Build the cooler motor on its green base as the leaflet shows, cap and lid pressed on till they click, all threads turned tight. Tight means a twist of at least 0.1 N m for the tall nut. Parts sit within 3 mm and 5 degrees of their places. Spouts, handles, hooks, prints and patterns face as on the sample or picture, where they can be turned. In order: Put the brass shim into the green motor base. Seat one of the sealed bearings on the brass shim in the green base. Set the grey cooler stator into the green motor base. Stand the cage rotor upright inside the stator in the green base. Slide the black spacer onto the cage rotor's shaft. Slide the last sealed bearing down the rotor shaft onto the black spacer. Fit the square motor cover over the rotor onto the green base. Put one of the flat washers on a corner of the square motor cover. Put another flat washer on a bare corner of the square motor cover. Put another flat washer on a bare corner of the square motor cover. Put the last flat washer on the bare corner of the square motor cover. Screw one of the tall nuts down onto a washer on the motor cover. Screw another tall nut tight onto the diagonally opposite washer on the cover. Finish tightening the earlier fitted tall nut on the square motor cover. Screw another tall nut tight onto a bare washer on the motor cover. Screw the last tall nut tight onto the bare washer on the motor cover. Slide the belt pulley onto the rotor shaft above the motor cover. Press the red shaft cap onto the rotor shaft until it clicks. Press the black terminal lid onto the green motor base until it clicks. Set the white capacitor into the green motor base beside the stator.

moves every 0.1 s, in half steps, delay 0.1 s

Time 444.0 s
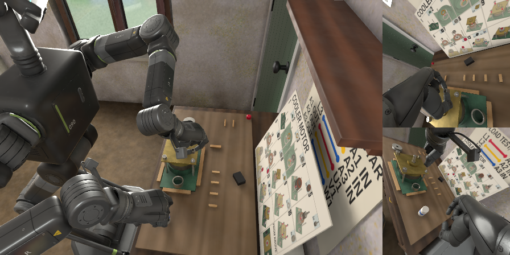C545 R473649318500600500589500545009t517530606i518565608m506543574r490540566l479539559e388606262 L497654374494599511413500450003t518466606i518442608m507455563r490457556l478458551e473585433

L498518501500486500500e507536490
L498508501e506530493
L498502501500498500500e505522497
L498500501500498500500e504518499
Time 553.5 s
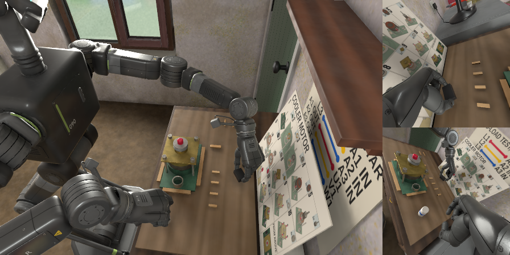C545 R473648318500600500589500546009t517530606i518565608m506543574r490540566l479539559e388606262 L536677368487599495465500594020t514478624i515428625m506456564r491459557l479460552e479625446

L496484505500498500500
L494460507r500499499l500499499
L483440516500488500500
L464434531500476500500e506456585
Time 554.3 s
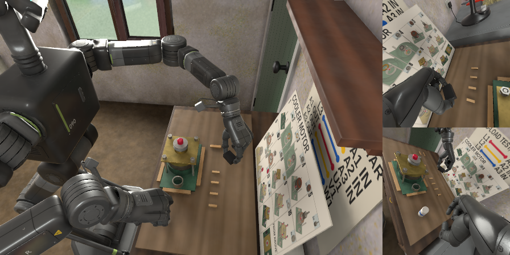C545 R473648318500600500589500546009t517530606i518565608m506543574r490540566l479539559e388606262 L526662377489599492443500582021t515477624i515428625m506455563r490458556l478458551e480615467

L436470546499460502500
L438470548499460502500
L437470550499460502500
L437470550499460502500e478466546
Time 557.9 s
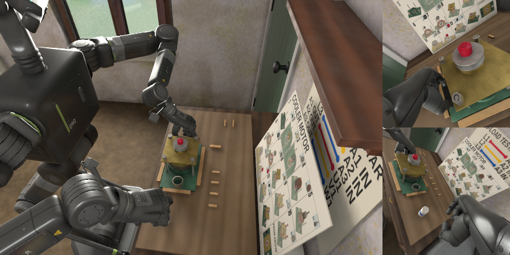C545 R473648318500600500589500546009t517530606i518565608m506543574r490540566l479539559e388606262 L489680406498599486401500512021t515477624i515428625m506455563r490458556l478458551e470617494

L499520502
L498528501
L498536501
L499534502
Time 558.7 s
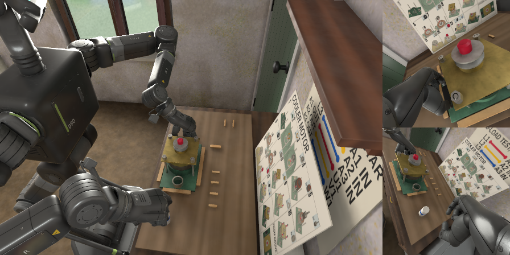C545 R473648318500600500589500546009t517530606i518565608m506543574r490540566l479539559e388606262 L489681406499599486401501511021t515478624i515429624m506455563r490458556l478458551e470619494

hold
L498504501
hold
hold
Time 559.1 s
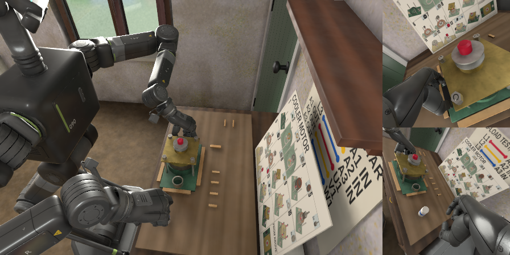C545 R473648318500600500589500546009t517530606i518565608m506543574r490540566l479539559e388606262 L489681406499599486401501511021t515478624i515429624m506455563r490458556l478458551e470618494

Lt502478494i503521494
Lt501500500i500501500
Lt500501500i500499500
Lt500501500i500499500
L498500501
L499494502t500498500i500500501m500501511r500502510l501503509
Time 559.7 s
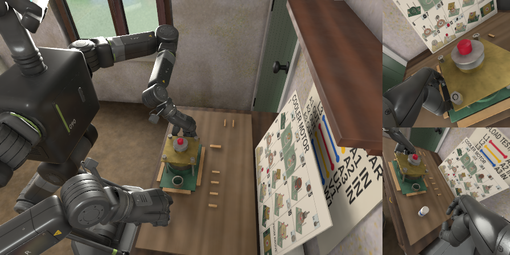C545 R473648318500600500589500546009t517530606i518565608m506543574r490540566l479539559e388606262 L489681406499599486401500511025t515480624i515426625m506455563r490458556l478458551e470618494

L499488502t500496500i500502500m500501510r500502509l501503507
L499486502m500501507r500501506
L499486502l500499500
Lm500500499r500499499
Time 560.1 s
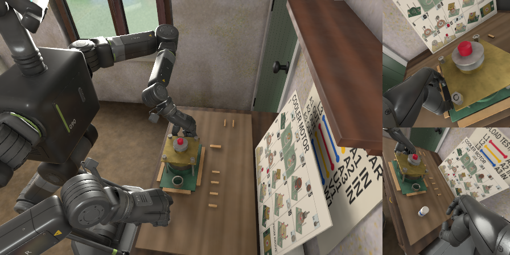C545 R473648318500600500589500546009t517530606i518565608m506543574r490540566l479539559e388606262 L489680406498599486401500512023t515479624i515426625m506456572r490460564l479461558e470617494

Ll500499499
Lm500500499r500500499
Lm500500499
Lt500498500
Lt500499500i500501500
Lt500501500i500499500m500500501
Lt500501500i500498500
Lt500502500i500497500
Li500498500
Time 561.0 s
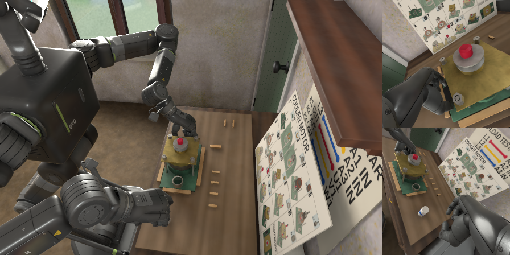C545 R473648318500600500589500546009t517530606i518565608m506543574r490540566l479539559e388606262 L489679406498599486401500511025t515480624i515425625m506457571r490459563l479460557e470617494

Lt500502500i500499500r500500501
Lt500502500m500500501r500500502l500500501
L499498502m500500502l500500502
L499488502m500500502r500500502
L499478502m500500502
L499472502r500500501l500501501
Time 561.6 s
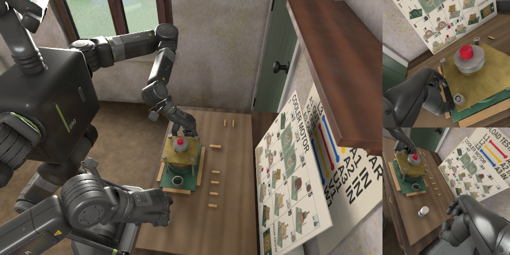C545 R473648318500600500589500546009t517530606i518565608m506543574r490540566l479539559e388606262 L489677406498599486401500511028t514483624i515423625m506457573r490459565l478460559e470616494

L498474501
L500482500
hold
L499498502
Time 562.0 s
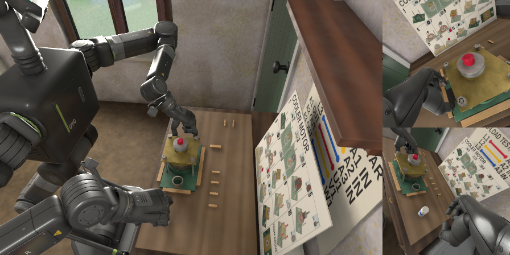C545 R473648318500600500589500546009t517530606i518565608m506543574r490540566l479539559e388606262 L489673406498599486401500511028t514483624i515423625m506457574r490460566l478461560e470614494

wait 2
Rt501499502i500501502m500500501
Rt501493510i499509511m499501512
Rt501478517i499523517m499511532
Rt499467516i503533514m499540547
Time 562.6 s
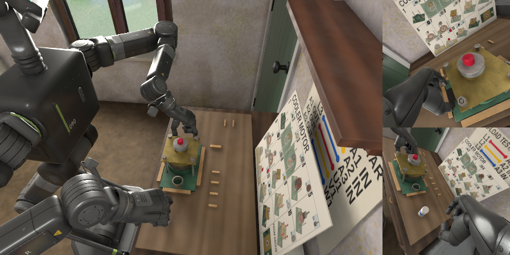C545 R473648318500600500589500546016t518526612i517570616m506543581r490540566l479539559e388606262 L489673406498599486401500511028t514483624i515423625m506457574r490460566l478461560e470614494

Rt500466507i504529505m500559538
Rt498479500i503517499m501546519
Rt498490498i504507498m501529503
Rm501511499
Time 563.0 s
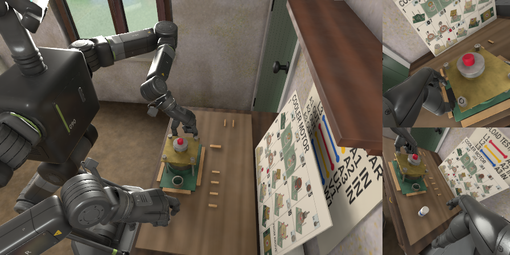C545 R473648318500600500589500546096t517490624i520604625m506598626r490540566l479539559e388606262 L489673406498599486401500511028t514483624i515423625m506457574r490460566l478461560e470614494

hold
hold
Rm500501500
R499496502500502500500t500505501i501496500m500494500 L501486504500502500500
R499492502500504500500t500510501i501490500m500488500 L501466511500504500500e492472514
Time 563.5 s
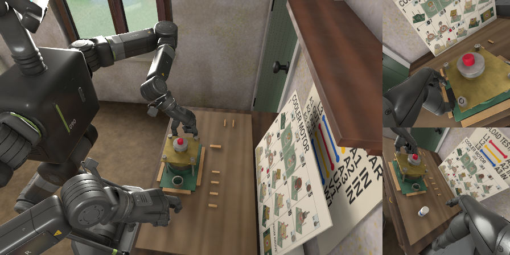C545 R473648318500600500589500546096t515488623i523603625m506606625r490540566l479539559e388606262 L489673406498599486401500512028t514483624i515423625m506457574r490460566l478461560e470614494

R500490506500506500500t500512501i500491500m500488500 L504446530504508499500
R499492510500506500500t500513500m500488500 L507432554507514498500
R500502515500508500500t500512500i500494499m500488500 L508426573509520498500
R501512519500512500500t499512500i500490500m500488500 L509424582511522497500
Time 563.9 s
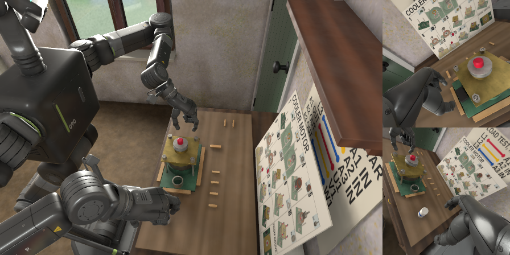C545 R473647318500600500590500543077t516501624i523592626m506593625r490540566l479539559e389605262 L490665411498599489401500517028t514483624i515423625m506457574r490460566l478461560e466607500

R501520525500514500500t500513500i500490500m500488500 L509426584511522497500
R502526528498514499500t500511500i500489500m500488500 L510426580511522497500
R504528528498514499500t500509500i500489500m500495500 L510446572509520498500
R504528528500516500500t500502500i500495500m500495500 L508482552507516498500
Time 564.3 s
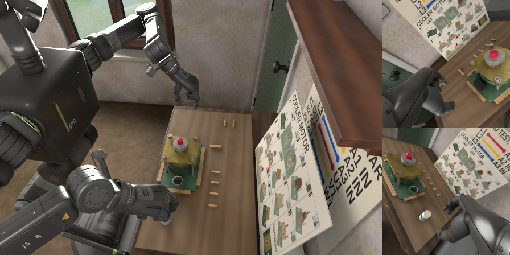C545 R474652323500600500594500534046t515517624i523579626m506576625r490540566l479539559e392605262 L492648430499600497406500533028t514483624i515423625m506457574r490460566l478461560e452602515

R504528528500516500500t500502500i500495500 L506506531504510499500
R504528528500516500500t500503499i500497499e535486508 L502508513
R505528526500514500500t501515497i500491498m500493498r500500498l500500498e534492506
R503524524500514500500t500502500i500498500m500499500r500500501l501500500e535494508
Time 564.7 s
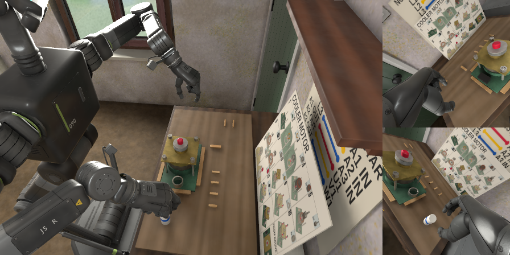C545 R474657328500600500597500525039t515520624i523573626m506573625r490540566l479539559e398603263 L493648435500600500408500539028t514483624i515423625m506457574r490460566l478461560e445603520

R501524519500512500500t500498501i500502501m500501501r500500501l500500501e529502507
R502522513501510498500e523502507
R502520509501508498500i500502500m500502500e517504505
R499516504500506500500e512504503
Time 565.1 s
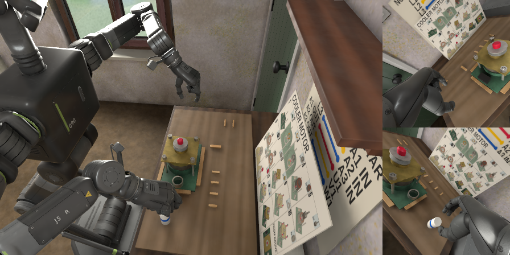C545 R475663333500600501599500516036t515522624i523572626m506572626r490540566l478539560e404603265 L493648435500600500408500539028t514483624i515423625m506457574r490460566l478461560e445603520

R498508501500504500500t500499500e507502504
hold
R500502500500502500500
R500500500
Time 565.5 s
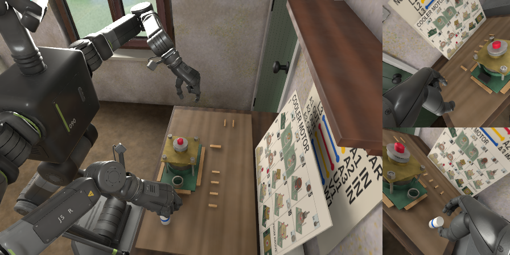C545 R475665333500600501599500513037t515521624i523572625m506573625r490540566l478539560e406603265 L493648435500600500408500539028t514483624i515423625m506457574r490460566l478461560e445603520

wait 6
R501500498 L500500500
hold
hold
hold
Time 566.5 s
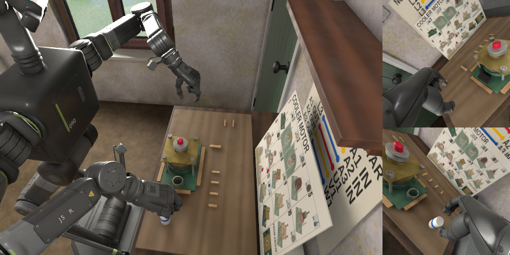C545 R475665333500600501599500513037t515521624i523572625m506573625r490540566l478539560e406603265 L493648435500600500408500539028t514483624i515423625m506457574r490460566l478461560e445603520

R500512500
R500524500
R500530500
R500528500
R500528500
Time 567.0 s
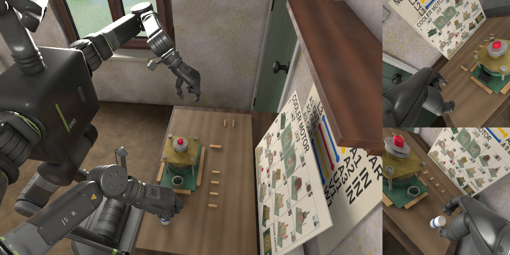C545 R475668333500600501599500513037t515521624i523572625m506573625r490540566l478539560e407605265 L493648435500600500408500539028t514483624i515423625m506457574r490460566l478461560e445603520

R500524500 L498498499
R498516499
R498506499
hold
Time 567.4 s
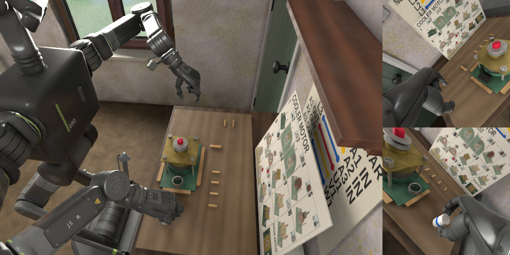C545 R475674333500600501599500513037t515521624i523572625m506573625r490540566l478539560e408607265 L493648435500600500408500539028t514483624i515423625m506457574r490460566l478461560e446603520

hold
Rt500505500i500495500m500496500
hold
Rt500505500i500495500m500496500
Rt500505500i500495500m500496500
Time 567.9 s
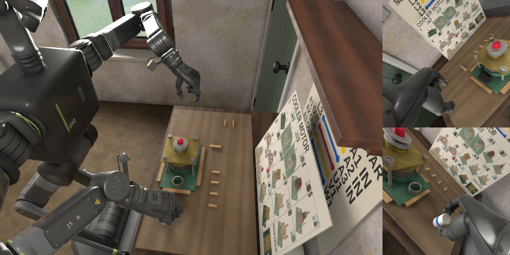C545 R475674333500600501599500513031t515524624i523569625m506570625r490540566l478539560e407607265 L493648435500600500408500539028t514483624i515423625m506457574r490460566l478461560e446603520

Rt500504500i500495500m500496500
Rt500499500i500499500m500496500
Rt500499500i500501500m500496501
Rm500496500
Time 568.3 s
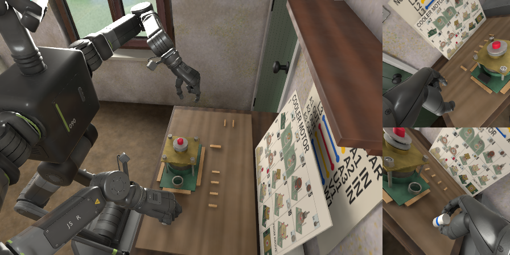C545 R475674333500600501599500513025t515526625i524566626m506566625r490540566l478539560e407607265 L493648435500600500408500539028t514483624i515423625m506457574r490460566l478461560e446603520

Rm500495500
Rt501509498i500495499m500497498
Rt501518495i499491498m500494497r500500497l501500497
Rt501519495i499491498
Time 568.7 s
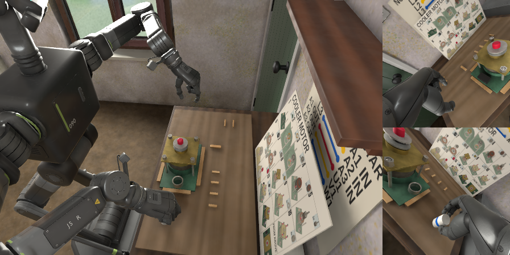C545 R475674333500600501599500513024t515525625i524566626m506563626r490540566l478539560e407607265 L493648435500600500408500539028t514483624i515423625m506457574r490460566l478461560e446603520

Rt501520494i498490497m500492496r500500497
Rt502523492i498488496m500490495r500500497l501501497
R500494500t502524492i498487496m499489495r500500497
R500488500r500500497
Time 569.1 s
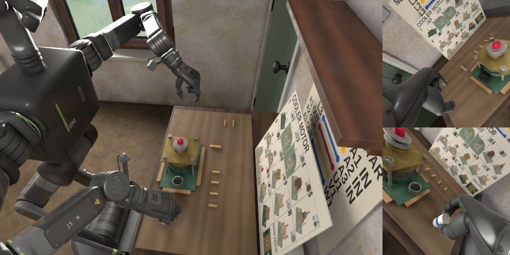C545 R475674333500600501599500513021t515528624i524565625m506563625r490540563l479539556e407607265 L493648435500600500408500539028t514483624i515423625m506457574r490460566l478461560e446603520

R500478500r500500497l500500498
R500470500l500500498
R500470500r500501497l500500498
R500480500
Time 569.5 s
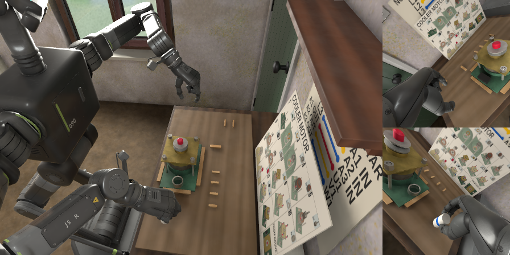C545 R475672333500600501599500513021t515529624i524565625m505563625r491540560l479540554e407606265 L493648435500600500408500539028t514483624i515423625m506457574r490460566l478461560e446603520

Rl500501499
Rr499501499l500501499
hold
R499496502
R500482508500502500500r500501499l500501499
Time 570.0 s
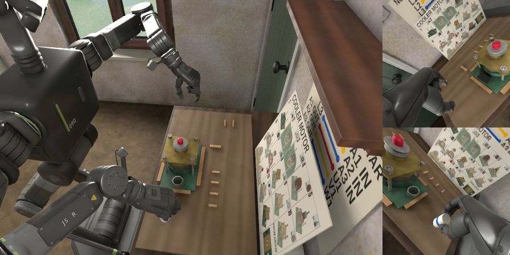C545 R476668333500600501599500513021t515529624i524565625m505563625r490542557l479541552e406605265 L493648435500600500408500539028t514483624i515423625m506457574r490460566l478461560e446603520

R503466520500506500500e522478511
R511464547500516500500e560466524
R518474574501524498500e597462545
R524482595501530498500e624468568 Le502498501
